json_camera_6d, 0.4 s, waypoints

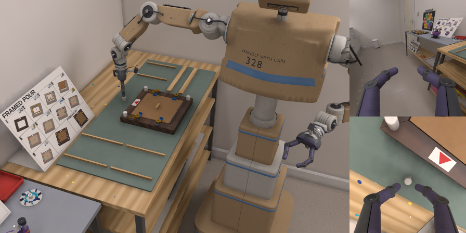R -272 -130 1932, -1 79 62, 17 61 -78, 30, tips 0 -23 146, 0 23 147. L 444 165 1377, -69 62 -38, -70 -44 56, 42, tips 0 30 146, 0 -29 147. Base. Camera 1937, 1 -79 -61
{"right": {"position": [-0.272, -0.130, 1.932], "rotation": [0.986, -0.097, 0.134, 0.165, 0.608, -0.776], "gripper": 0.030, "thumb": [0.000, -0.023, 0.146], "index": [0.000, 0.023, 0.147]}, "left": {"position": [0.444, 0.165, 1.377], "rotation": [-0.185, -0.648, -0.738, -0.704, -0.437, 0.560], "gripper": 0.042, "thumb": [0.000, 0.030, 0.146], "index": [0.000, -0.029, 0.147]}, "base": [0.000, 0.000, 0.000]}

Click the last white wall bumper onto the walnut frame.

{"right": {"position": [-0.271, -0.108, 1.949], "rotation": [0.986, -0.095, 0.135, 0.165, 0.602, -0.781], "gripper": 0.030, "thumb": [0.000, -0.023, 0.146], "index": [0.000, 0.022, 0.147]}, "left": {"position": [0.444, 0.165, 1.377], "rotation": [-0.184, -0.650, -0.738, -0.704, -0.437, 0.560], "gripper": 0.042, "thumb": [0.000, 0.030, 0.146], "index": [0.000, -0.030, 0.147]}, "base": [0.000, 0.000, 0.000]}
